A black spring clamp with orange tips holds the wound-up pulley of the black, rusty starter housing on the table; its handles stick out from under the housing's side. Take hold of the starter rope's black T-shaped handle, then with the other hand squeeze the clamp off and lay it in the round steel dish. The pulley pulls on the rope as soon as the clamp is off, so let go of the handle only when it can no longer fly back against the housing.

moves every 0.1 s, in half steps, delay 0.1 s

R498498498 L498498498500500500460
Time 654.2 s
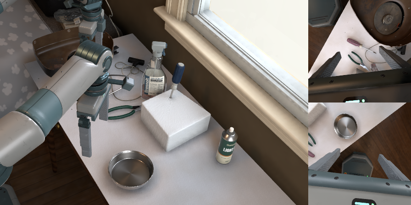C543 R482716444500600500478500402128e435660374 L467736556500600500522500598128e410682617

L504500504500500500460
L513504515500500498460
L531512531498500498460
L550520550498500496460
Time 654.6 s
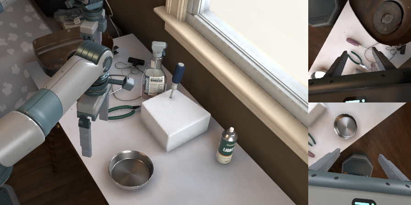C543 R482716444500600500478500402128e435660374 L469737557500600500522500598052e410682617

L565528569496500494488
L576534582
L578538594500500494500
L575540602
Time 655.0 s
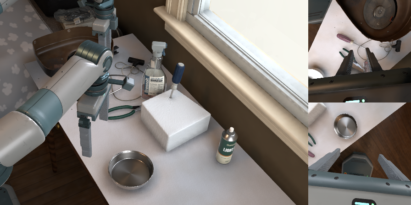C543 R482716444500600500478500402128e435660374 L479742568502600498522502598040e409684618

L565542609508502496500
L555544617512502499500
L543550618512504501500e510500494
L537556618510504500500
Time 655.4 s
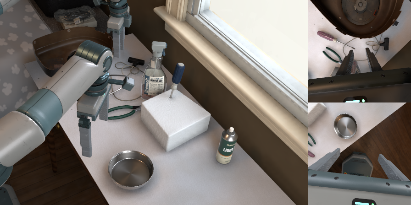C543 R482716444500600500478500402128e435660374 L490749586503600501523499597040e409686618

L533562614506504502500
L529568611502504502500
L527570603498504502500
L524570595496504502500
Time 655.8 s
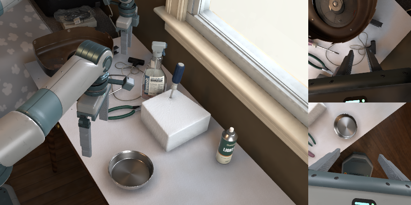C543 R482716444500600500478500402128e435660374 L496760604501600503525497597040e411687617

L520558579
L515544559498502500500
L510526537
R496498498
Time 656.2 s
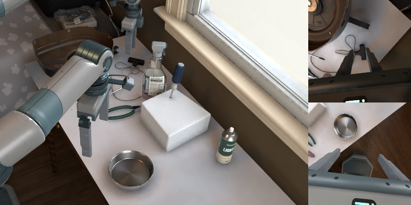C543 R482716444500600500478500402128e435660374 L499770617499600500527500596040e415689615

L500500506500500498500
L498496500
hold
hold
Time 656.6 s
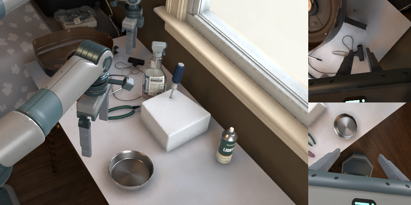C543 R482716444500600500478500402128e435660374 L500771619500600500527500596040e415690615

hold
hold
L496496498
L496494498
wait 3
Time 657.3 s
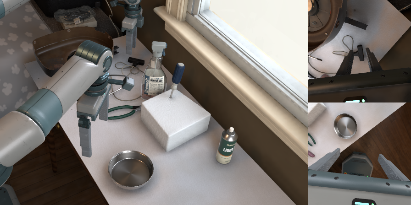C543 R482716444500600500478500402128e435660374 L500771619500600500527500596040e415690615

L496498498
R498508500e502512504 L496506498e508506496
R498524500e502528504 L498522498e508522496
R498544498e504546504 L498542498e508538494
R498560498e504558502 L498558498e510550494
R498558498e504558502 L498558498e508552496
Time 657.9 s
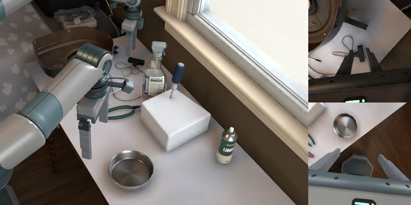C543 R482721444500600500478500402128e435666374 L500775618500600500527500596040e415694615

R496550498e502552504 L498548498e508548496
R496542498e502550506 L498540498e506550496
R496534500e500546508 L498532500e504548498
L498520498
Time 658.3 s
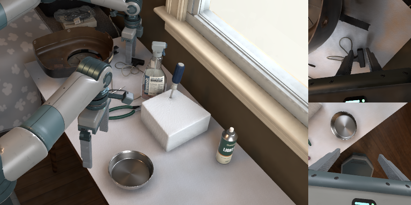C543 R482729444500600500478500402128e435672374 L500783618500600500527500596040e415700615

R498508500
hold
hold
hold
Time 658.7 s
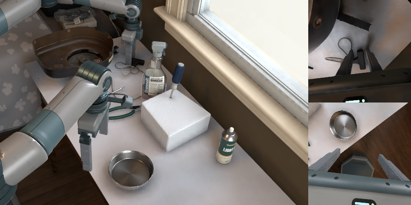C543 R482732445500600500478500402128e435675374 L500786618500600500527500596040e415704615

L498502500500500500460
hold
hold
hold
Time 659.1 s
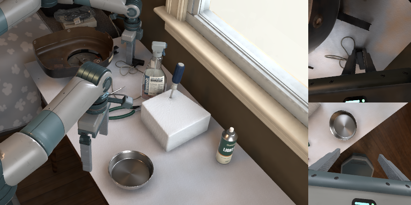C543 R482732444500600500478500402128e435676374 L500786618500600500527500596021e415704615

hold
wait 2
R498500506502500498460 L498484500
R497504516506500498460 L496466498502502500500
R497508530510500498460 L495436488500508498500
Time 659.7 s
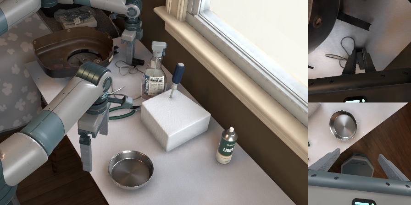C543 R482732445500600500478500402115e435676374 L500785618500600500527500596020e415704615

R496512544514500497460 L491418474498516498500
R497518560520500495460 L486424451494528498500
R499522576524500493460 L483444437492540498500
R498526586528500493490 L483468429490546496500
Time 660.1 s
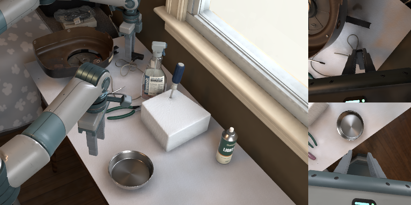C543 R482735454502599510478511403041e436680375 L498773612501600498539502592020e412703617

R498528592530500493500 L487480431490550496500
R496528594530500493500 L493486438490550496500
R496528594530500493500 L499488444492550496500
R496528594530500493500 L504492450492550494500
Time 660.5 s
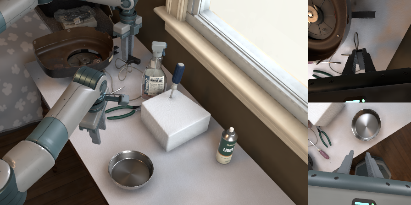C543 R482739468505597524479525406040e438685376 L497770603502600493561504579020e410703617

R498526594532500493500 L510492456492550494500
R498526594532500493500 L512494460492550494500
R498526594532500491500 L514496465494550494500e525492487
R498526594530500491500e511554521 L516498467494550494500e525488485
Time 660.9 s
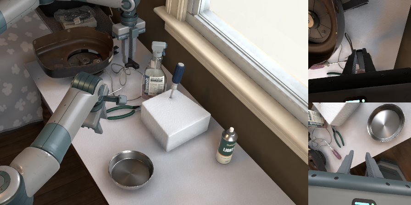C543 R482744483509591541480541411040e440693379 L499770596503599488581505559020e412703617

R496524594532500491500e511554525 L517496469494550494500
R496524592530500493500 L517496469494550494500
R498524592532500493500 L515498471494550494500
R496524594530500493500 L511500470494550492500
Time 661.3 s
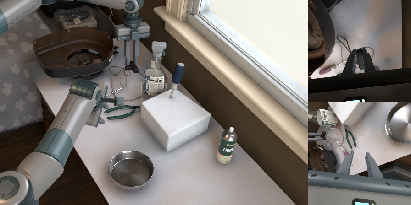C543 R482749501513581557482558421040e442704383 L502770590502599483595503530020e416701614

R498524592532500491500 L509498472494550492500
R496522592530500491500 L505498472494550492500
R496522592532500491500 L501498470494550492500
R496522592530500493500 L497498470494550492500
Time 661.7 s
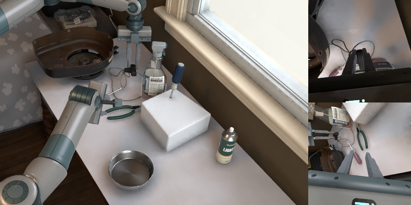C543 R482753516516569570485572432040e443715389 L503770586501598480600500501020e419701613

R496522592532500493500 L493498470494550492500
R496522590530500493500 L487498471494550492500
R496522590530500493500 L481500471494550494500
R496522590530500491500 L475500471492550494500
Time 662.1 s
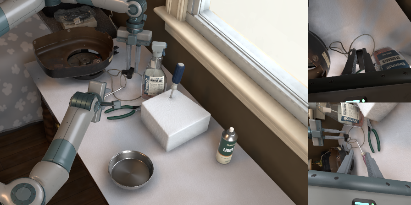C543 R482757529518558580487582444040e443724394 L503770582499597477597495477020e419702613

R496522590530502491500 L471500471492550492500
R496520588530502491500 L467500470492550492500
R496518582530502493500 L465502470492550492500
R497516572526500495500 L465500472492548492500
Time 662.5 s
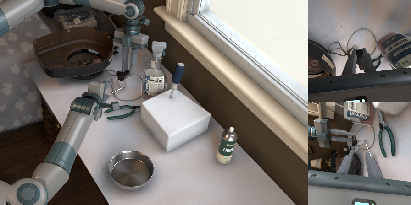C543 R482761544520543588491590458040e441737403 L498771577497597474586490450020e418703614

R497514560522500495500 L467500474492546492500e494500504
R496508546516500495500 L473498479494536494500
R497506532512500497500 L479498485496526496500
L486498491498514498500
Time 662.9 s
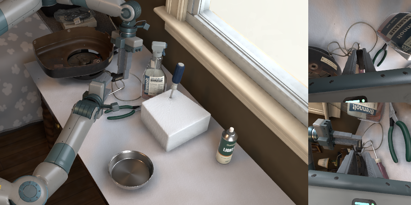C543 R482763554521531593493595469040e438746412 L494772574494596472571484431020e415703615

R498500506
hold
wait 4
R494494498
hold
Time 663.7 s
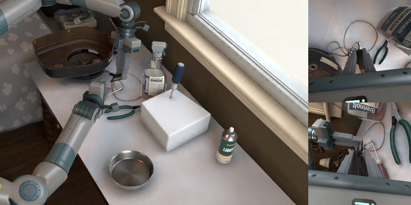C543 R482764556521529593494596471040e437748413 L492772573493596471568483429020e415703615

hold
hold
R500502510
R501508524
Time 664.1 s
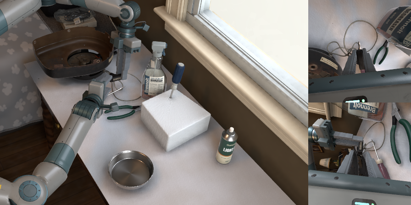C543 R481764556521529593494596471040e437748413 L492772573493596471568483429020e415703615

R506514544
R507518556
R510518554
R506514546
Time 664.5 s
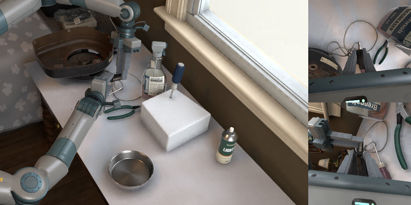C543 R483766563520529593494596472040e436747420 L492772573493596471568483429020e415703615

R505508528
hold
R500498502
hold
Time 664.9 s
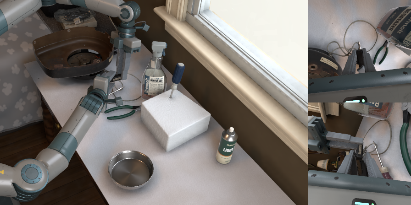C543 R484768568521529593493596471040e434748427 L492772573493596471568483429020e415703615

hold
R496496498500500500460
hold
hold
hold
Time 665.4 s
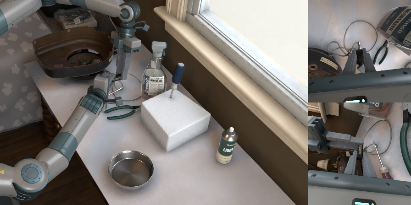C543 R484768568521529593493596471018e434747427 L492772573493596471568483429020e415703615

hold
hold
L498498498500502500516
hold
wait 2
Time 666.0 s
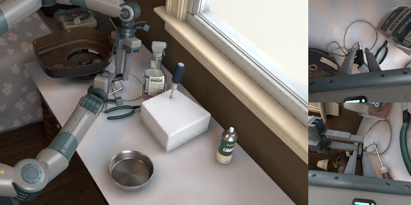C543 R484768568521529593493596471018e435747427 L492772573493596471568483428036e415703615

L498490500
L498476504
L501456512502500498500
L507434526504500498500
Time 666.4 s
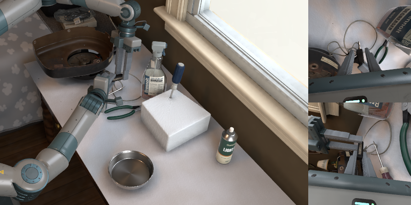C543 R484768568521529593493596471018e435747427 L493769574493596471567483428036e415703615

R494498500500500498500 L516436551510504496500
R492498502500500494500 L528456585518508493500
R490502506500498490500 L531482614526508491500
R486504507499496484500 L524498631530502491500e502494498
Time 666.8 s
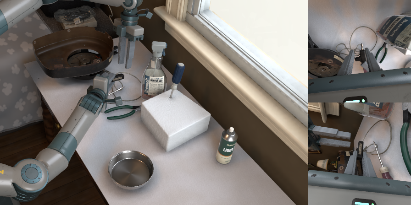C543 R484768568521529593495596471018e435747427 L496761583495597477565486426036e416701615

R479506511497494478500 L508506638530496493500e488498505
R473508513497492472500 L492506640528492493500e475502513
R471508517497492468500 L476510637524490493500e461512520
R471512517497492468500 L460514632520488493500e451518526
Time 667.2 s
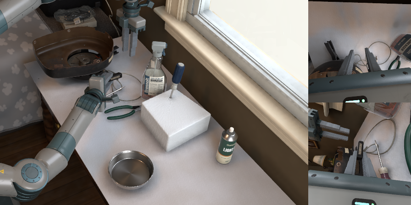C543 R481770570521528594508595470018e434748428 L498763605499600493566495425036e414701615

R473514517497492470500 L448516622516490495500
R475518515499494476500 L439518609512490495500
R479522513499496484500 L442516587510494496500
R484524509 L453512564506494496500
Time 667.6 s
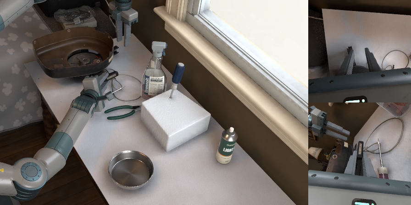C543 R477773573522525594524592470018e433750429 L490766625502600501570499429036e405704620

R488518505 L470506541
L483502519
L492500508502500500500
hold
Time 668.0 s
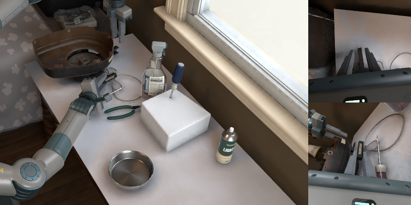C543 R476776574522525594526591469018e432752431 L485767632504600503572500430036e398707623

hold
L498496498
L498498498500500500464
L496510496
L494524494
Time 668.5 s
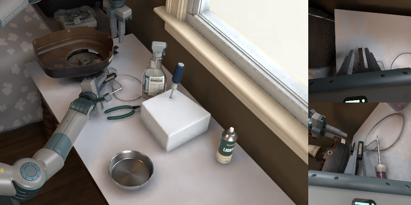C543 R476776575522525594526591469018e432752431 L485767632503600504572500430023e398707623

L494542494
L494550494
L496552496
L496548496
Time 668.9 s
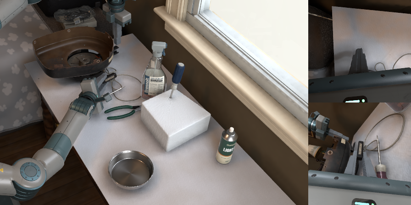C543 R476776575522525594526591469018e432752431 L484773631503600504572500430000e397708623

L494544496
L492544496
L492552496
L490560496
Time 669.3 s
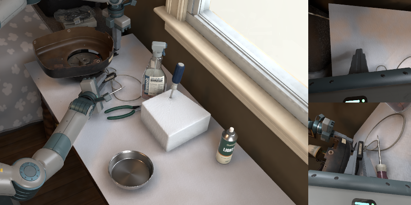C543 R475775574522525594527591470018e432752431 L484778631505600504572500430000e397708623

R500502502 L490558498500498502500
L492548502
hold
L494538504
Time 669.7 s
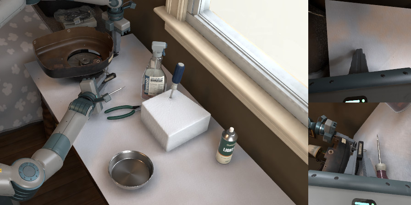C543 R475776574522525594526592470018e432752431 L484781630504600504572499430000e397709623

hold
R502500500
hold
hold
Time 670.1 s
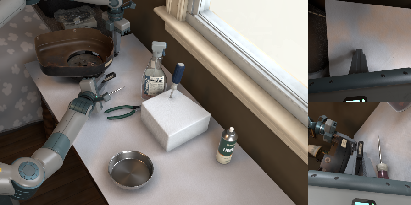C543 R475776575522525594527591470018e431752432 L484781630504600503572499430000e397709623

hold
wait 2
L500538510
L505536518
L511536527
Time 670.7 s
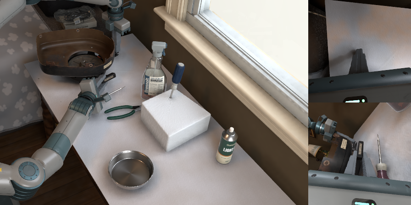C543 R475776574522525594526591470018e432752431 L484781630504600503572499430000e397709623

L518536535
L518536537
L516530537
L509516528
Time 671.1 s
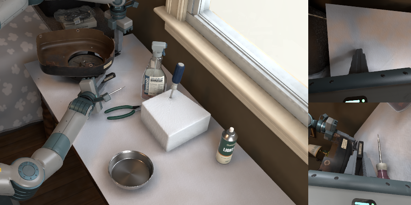C543 R475775574521525594526592470018e432751431 L487781632503600502572499430000e401708622

L501502518
L494490508
L490482502
L486476493
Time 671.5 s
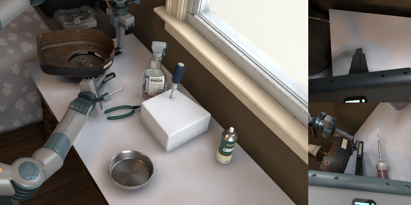C543 R475775574521525594526592470018e432751431 L488776634503600502572499431000e401707621

L483470487
L485470487
L490476494
L496490500500500502500
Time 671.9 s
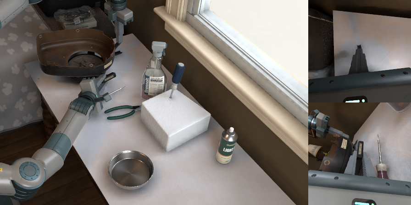C543 R475775574521525594526592470018e432752431 L486769632505600504572500431000e399707622

L498490498
hold
hold
hold
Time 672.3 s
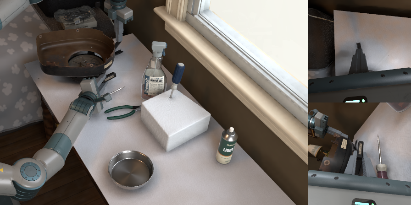C543 R475775575521525595526592470018e432752431 L486769632504600504572500431000e399707622

hold
hold
L498498500500500500532
hold
hold
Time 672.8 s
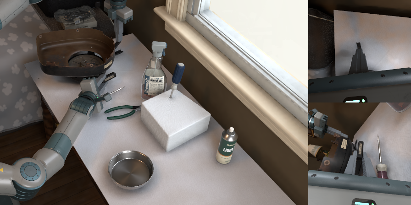C543 R475775575521525594526592470018e432752431 L486768632504600504572500431008e399707622

L498498498
L498502498
L498510500500498500500
L498522500
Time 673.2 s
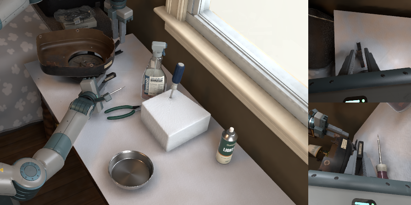C543 R475775575521525595526592470018e432752431 L486769632504600504572500431032e399707622

L498534502500494500500
L498538502
L496534504500494500500
L498524502
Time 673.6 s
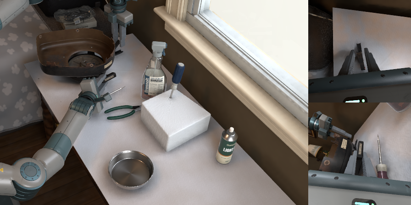C543 R475775575521525595526592470018e432752431 L486774633503600504574500432032e399707622

hold
hold
hold
hold
R500500498500502498510 L498498498500500498468
